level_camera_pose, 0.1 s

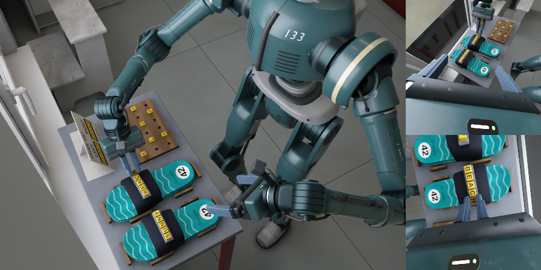R -189 1081 614, 24 89 -40, -85 0 -52, 14. L 65 885 441, -70 62 35, 61 26 75, 110. Base. Camera 1179, 1 83 56, 100 -1 0
R453770403524589460415500448014 L516721360430562535561526575110 B500500500

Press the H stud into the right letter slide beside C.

R453773403524589461415500448000
